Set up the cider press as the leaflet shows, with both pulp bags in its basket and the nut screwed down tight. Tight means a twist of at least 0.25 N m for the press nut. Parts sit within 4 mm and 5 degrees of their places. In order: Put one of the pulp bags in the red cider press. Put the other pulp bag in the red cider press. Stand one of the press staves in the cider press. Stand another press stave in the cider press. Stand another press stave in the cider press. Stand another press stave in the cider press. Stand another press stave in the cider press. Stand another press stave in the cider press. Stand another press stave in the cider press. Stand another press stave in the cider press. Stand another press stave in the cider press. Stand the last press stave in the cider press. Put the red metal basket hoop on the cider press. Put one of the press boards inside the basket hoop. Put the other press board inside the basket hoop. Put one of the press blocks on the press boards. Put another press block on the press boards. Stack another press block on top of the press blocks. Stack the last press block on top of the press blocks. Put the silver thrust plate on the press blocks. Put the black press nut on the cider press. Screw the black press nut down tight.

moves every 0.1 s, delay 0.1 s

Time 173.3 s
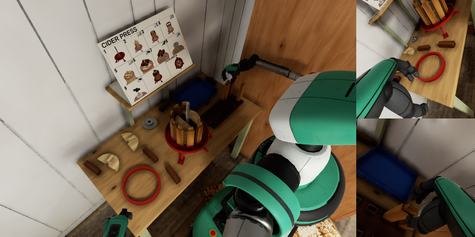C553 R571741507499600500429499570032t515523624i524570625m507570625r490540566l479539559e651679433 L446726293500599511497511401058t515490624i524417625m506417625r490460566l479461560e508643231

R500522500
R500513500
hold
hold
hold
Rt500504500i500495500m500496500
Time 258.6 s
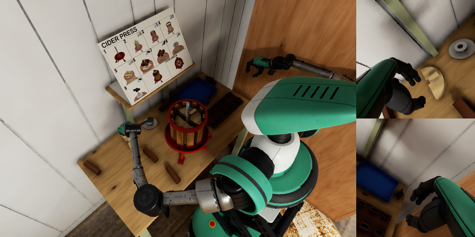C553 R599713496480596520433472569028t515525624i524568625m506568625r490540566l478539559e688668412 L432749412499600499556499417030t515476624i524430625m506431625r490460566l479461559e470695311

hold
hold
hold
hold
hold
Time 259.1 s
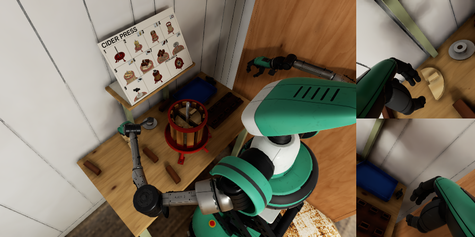C553 R599713495480596520433471569028t515525624i524568625m506568625r490540566l478539559e688668412 L432749411499600499556500417030t515476624i524430625m506431625r490460566l479461559e470695310

hold
hold
hold
hold
R500503501e499495500 L500503500e501507500
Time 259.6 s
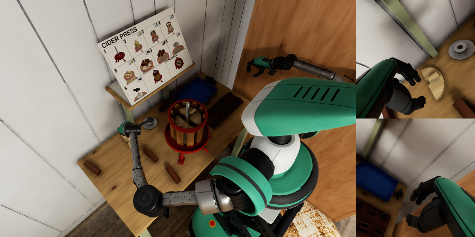C553 R599713495480596521433471568028t515525624i524568625m506568625r490540566l478539559e688668412 L432749411499600499557500418030t515476624i524430625m506431625r490460566l479461559e470695310

R500509500e496488500 L500511500e502521501
R499518500e493488500 L500521499499500499500e502535502
R499526500499500499500e490492500 L500529500e502543502
R499529501e489498500 L500530500e502544501
R499527500e490504499 L500527500e501540500
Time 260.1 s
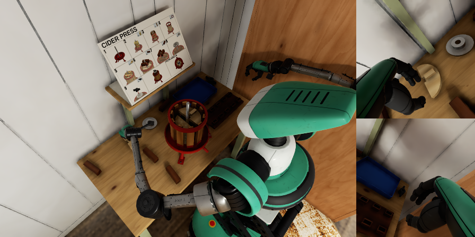C553 R599723495481596519433473569028t515525624i524568625m506568625r490540566l478539559e684664412 L432760411500600499556499417030t515476624i524430625m506431625r490460566l479461559e471712311

R500522500e492509497 L500522500e499535500
R500519500e492512496 L501520500e498533501
R500521500e492515495 L500521500e499535501
R500521499e493519494 L499520500e500537501
R500516499501500501500e495523491 L500515500e499536501
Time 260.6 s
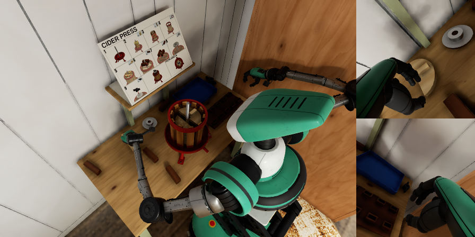C553 R599735495481596520433472569028t515525624i524568625m506568625r490540566l478539559e680670410 L432772411500600499556499417030t515476624i524430625m506431625r490460566l479461559e471730311

R501507499e498521490 L500505500501500501500e500529502
R501500499e500512494 L501498500e501516501
Re501502498
L500499499
hold
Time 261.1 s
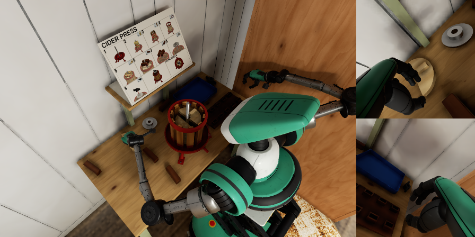C553 R599736494480596521433471569028t515525624i524568625m506568625r490540566l478539559e680676407 L432772411498600500556501417030t515476624i524430625m506431625r490460566l479461559e471737312

hold
L497503507500499499500
L491504517500498499500
L486505529500497499500
L482505537500496500500
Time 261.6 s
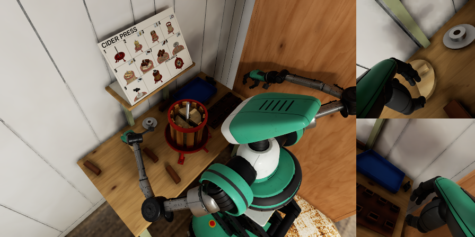C553 R599736494480596521433471569028t515525624i524568625m506568625r490540566l478539559e680676407 L429773417500600499558500419030t515476624i524430625m506431625r490460566l479461559e471738319

L482505537500496500500
L485504530500497500500
L491503519
hold
L499500502
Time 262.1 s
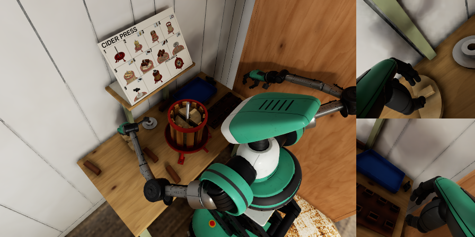C553 R599736495480596521433471569028t515525624i524568625m506568625r490540566l478539559e680676408 L422775430501600499562499421030t515476624i524430625m506431625r490460566l479461559e472736335

hold
hold
L500506499
L500515498
L500522497501500501500
L501522498
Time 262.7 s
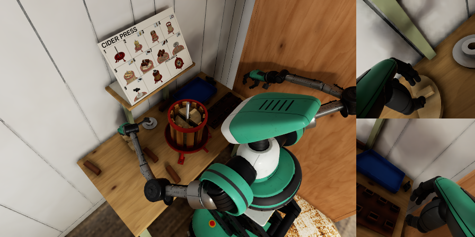C553 R599736495480596521433471569028t515525624i524568625m506568625r490540566l478539559e680676408 L422779429500600499562499421030t515476624i524430625m506431625r490460566l479461559e473738334

L500516499
hold
hold
hold
Lt500499500
L500502500t500495500i500504500m500505500
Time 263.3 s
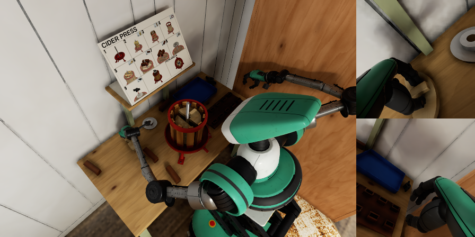C553 R599736495480596521433471569028t515525624i524568625m506568625r490540566l478539559e680676408 L422784429500600500562501421031t515476624i524430625m506431625r490460566l479461559e474739334

L500501500
Lt500495500i500504500m500505500
L500501500t500494500i500504500m500505500
Lt500494500i500504500m500505500
Lt500494499i500504500m500505500
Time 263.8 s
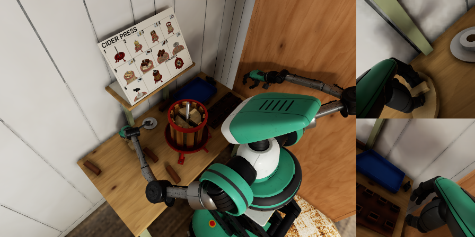C553 R599736495480596521433471569028t515525624i524568625m506568625r490540566l478539559e680676408 L422783429500600500562500421019t515471625i524437625m506438625r490460566l479461559e473739334

Lt500493499i500505500m500502500
Lt500498499i500505500m500500499
Li500501500m500501500
Lt500492498i499502499m500505499r500500499l500500499
Lt501484495i499505497m500508497r500500497l500500497
Lt502479494i499508497m499510496l501500497
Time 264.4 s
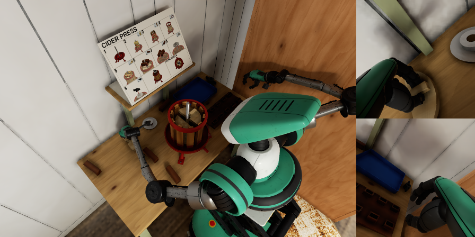C553 R599736495480596521433471569028t515525624i524568625m506568625r490540566l478539559e680676408 L422784429499600500562501421014t515469624i523440625m507440626r490460565l478461558e474739334

Lt502481494i499508497r500500497
Lr500500497l501499498
Ll501499498
L500499500r500500497l500500498
L500493500l500500498
L500485498500499500500r500499497l500500498
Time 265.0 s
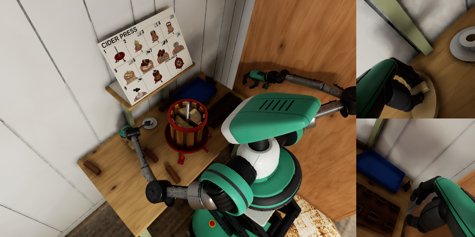C553 R599736495480596521433471569028t515525624i524568625m506568625r490540566l478539559e680676408 L422783429500600500562500421013t515468624i524440625m506440626r490460560l479460554e473739334

L501478492500497500500
L503476482500494500500r500499498l500499498
L506479468500489500500
L509483456500485500500e496500458
L513490450500482499500t501482494r499499499l500499499
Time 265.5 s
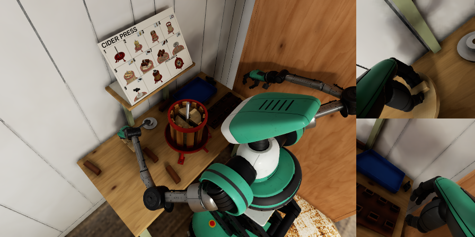C553 R599736495480596520433471569028t515525624i524568625m506568625r490540566l478539559e680676408 L425772415499600500574501433013t515468624i524440625m506440626r490459557l478459551e471739322

L516494451500481499500
L520499455499480499500
L522502459499480499500
L523505462499481499500
L524506465499481499500
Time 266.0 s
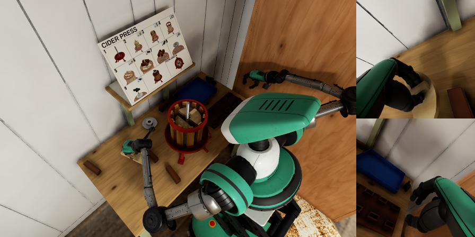C553 R599736495480596520433471569028t515525624i524568625m506568625r490540566l478539559e680676408 L435772395499600500591501459013t515468624i524440625m506440626r490458556l478458551e474739302

L524506467499480499500e506498478
L524507468500480499500e505498481
L523508470499481499500
L523511473499482499500
L520510480499485500500
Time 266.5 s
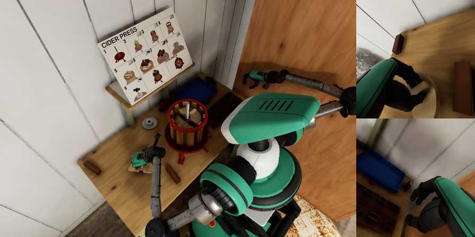C553 R599736495480596521433471569028t515525624i524568625m506568625r490540566l478539559e680676407 L447776380499600500600501491013t515468624i524440625m506440626r490458556l478458551e477739293

L517510485499489500500
L510506492
L503502497500498499500
L500500500
hold
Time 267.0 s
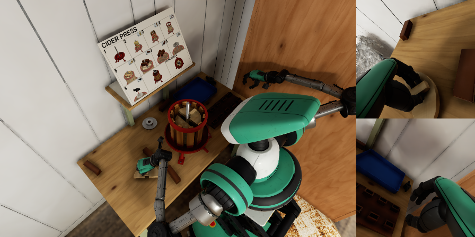C553 R599736495480596521433471569028t515525624i524568625m506568625r490540566l478539559e680676407 L451778376500600500600500501013t515468624i524440625m506440626r490458556l478458551e479740291

hold
hold
L502505499499502500500
L504510499499504501500
L503509499
hold
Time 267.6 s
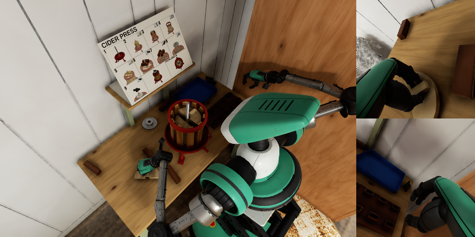C553 R599736495480596521433471569028t515525624i524568625m506568625r490540566l478539559e680676407 L452781376499600499600501497013t515468624i524440625m506440626r490458556l478458551e480741290

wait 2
L500500499
L500501499500501500500
L500503500
L501504500
L501505500
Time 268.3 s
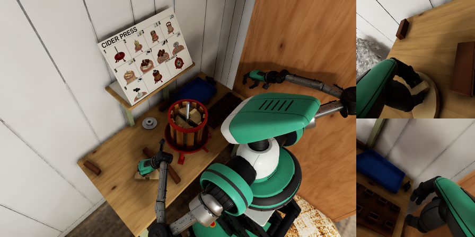C553 R599736495480596521433471569028t515525624i524568625m506568625r490540566l478539559e680676407 L452782375499600499600501496013t515468624i524440625m506440626r490458556l478458551e480741290

L500505500
L500499500
hold
hold
hold
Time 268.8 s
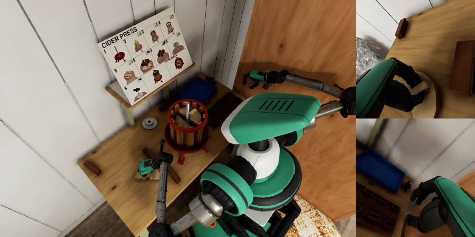C553 R599736495480596520433471569028t515525624i524568625m506568625r490540566l478539559e680676407 L452783376499600499600501496013t515468624i524440625m506440626r490458556l478458551e480741290

hold
hold
L500500500t500484495r500499499
Lt500493498i499503499m500504498
Lt500501500i500499500m500499500r500501500
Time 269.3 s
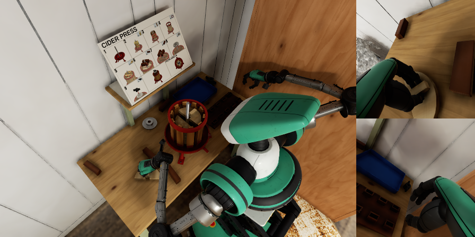C553 R599736495480596521433471569028t515525624i524568625m506568625r490540566l478539559e680676407 L452783376499600499600501496013t515468624i524440625m506440626r490457556l478458551e480741290

Lr500501501
Lt500502500i500498500m500498500
Lt500502500i500498500m500498500
Lt500504500i500496500m500496500
Lt500506500i500495500m500494500r500500502l500501504
Lt500504500r500501506l500501503
Ll501502506
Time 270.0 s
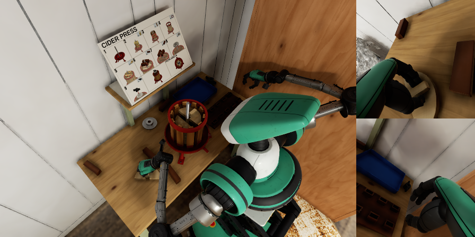C553 R599736495480596521433471569028t515525624i524568625m506568625r490540566l478539559e680676407 L452783376499600499600501496027t515475624i523433625m506433626r490459559l478459553e480741290

Li500499500r500501503l501501503
L500498499r500500502l500500503
L500495499r500500502l500500502
L500491500t500499500
L500488500r500500502
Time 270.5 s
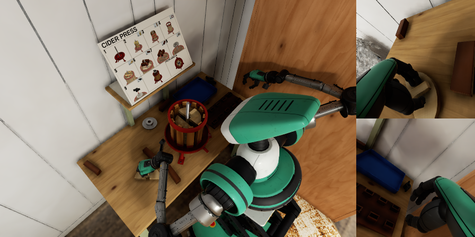C553 R599736495480596521433471569028t515525624i524568625m506568625r490540566l478539559e680676407 L452781375499600499600501496028t515475624i523432625m506432626r490459564l478460558e480740290

L500482501500502500500r500500502l501500501
L499477501500505500500
L499478503500510499500
L499485505500515499500l500501501
L498491505500518499500
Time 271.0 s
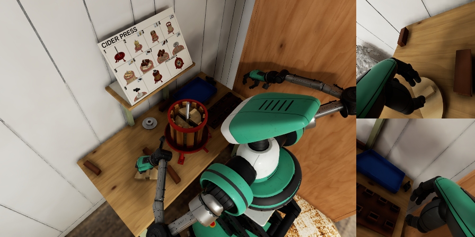C553 R599736495480596521433471569028t515525624i524568625m506568625r490540566l478539559e680676407 L452772377500600499599500483028t515474624i523432625m506432626r490459566l479461559e478736288

L498495505501520499500
L499497505501520499500
L499498506501520499500
L499498506500520499500
L498499505500520499500
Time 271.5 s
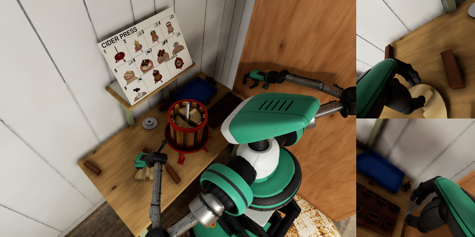C553 R599736495480596521433471569028t515525624i524568625m506568625r490540566l478539559e680676407 L451771380502600499587498450028t515474624i523432625m506432626r490459566l478461560e477729282

L498500504500520499500
L499500504501520499500
L499500504501520499500
L499500504500520499500
L499500503500520500500
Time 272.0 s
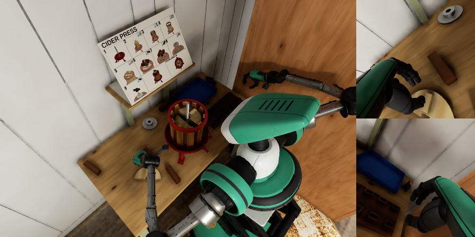C553 R599736495480596521433471569028t515525624i524568625m506568625r490540566l478539559e680676407 L451771382503600498564496423028t515474624i523432625m506432626r490459566l478461560e477724279

L500501503500520500500
L500501502500520499500
L500501502500520499500
L500500502501520499500
L500500501501520499500
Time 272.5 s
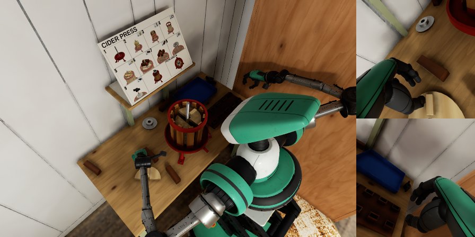C553 R599736495480596521433471569028t515525624i524568625m506568625r490540566l478539559e680676407 L451771383503600497533496406028t515474624i523432625m506432626r490459566l478461560e476723280

L500500501500521500500
L501501500500521500500
L501501500500520500500
L501501499500520499500
L501501499500520499500
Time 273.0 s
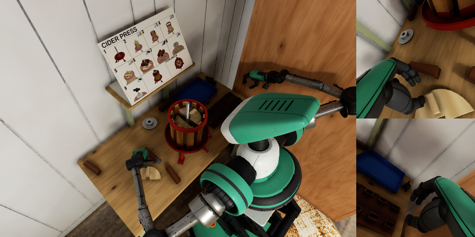C553 R599736495480596521433471569028t515525624i524568625m506568625r490540566l478539559e680676407 L451772383503600496498496400028t515474624i523432625m506432626r490459566l478461560e475726283

L501501498500520499500
L501501498500520499500
L501501498501520500500
L500501497500520500500
L501501497500520499500
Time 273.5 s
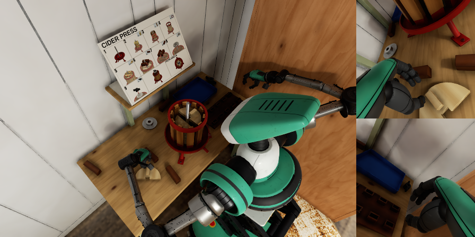C553 R599736495480596521433471569028t515525624i524568625m506568625r490540566l478539559e680676407 L451773382503600496463497407028t515474624i523432625m506432626r490459566l478461560e474730288

L501501498500520499500
L501501497500520499500
L500501497500520500500
L500501497500520500500
L501501497499520499500
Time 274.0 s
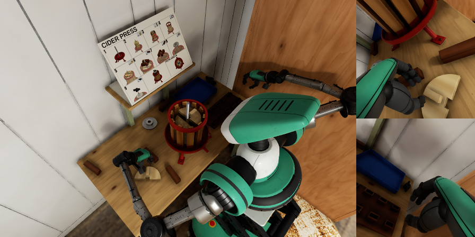C553 R599736495480596521433471569028t515525624i524568625m506568625r490540566l478539559e680676407 L451773380502600495433498426028t515474624i523432625m506432626r490459566l478461560e472733296

L501501497499520499500
L500501497499520499500
L500501497500520500500
L500501497500521500500
L500501496499520500500
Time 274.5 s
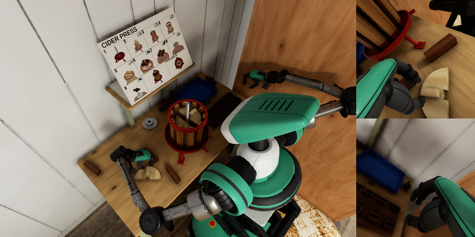C553 R599736495480596521433471569028t515525624i524568625m506568625r490540566l478539559e680676407 L451774379502600494411499454028t515474624i523432625m506432626r490459566l478461560e470734305

L500501497499520499500e495496515
L500501497499520499500e493490513
L500500498499515500500
hold
hold
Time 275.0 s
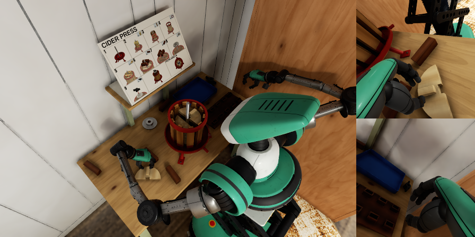C553 R599736495480596521433471569028t515525624i524568625m506568625r490540566l478539559e680676407 L451774377501600492402499480028t515474624i523432625m506432626r490459566l478461560e468731311

hold
L500500499500507500500e497494503
L500501498500514499500e495490507
L500500497499515499500e494488507
L500500498499512500500
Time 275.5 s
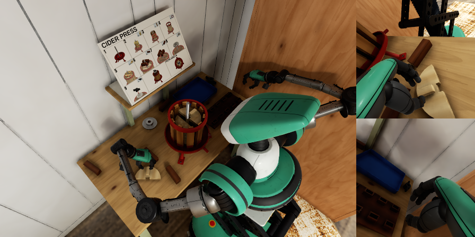C553 R599736495480596521433471569028t515525624i524568625m506568625r490540566l478539559e680676407 L451775377501600492400500494028t515474624i523432625m506432626r490459566l478461560e466728313

Le498494503
L500500499500502500500
hold
hold
hold
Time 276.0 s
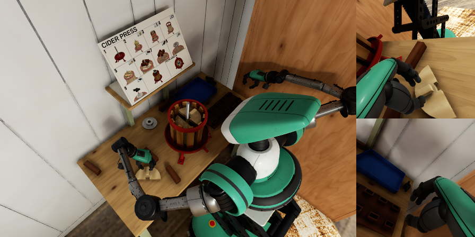C553 R599736495480596520433471569028t515525624i524568625m506568625r490540566l478539559e680676408 L451775376500600491400500500028t515474624i523432625m506432626r490459566l478461560e466727313

hold
L501509500500501500500t500502500i500498500m500498499e499498500
L502518499e499498500
L501522499e500501501
L500519500500500499500e501504502
L501512500
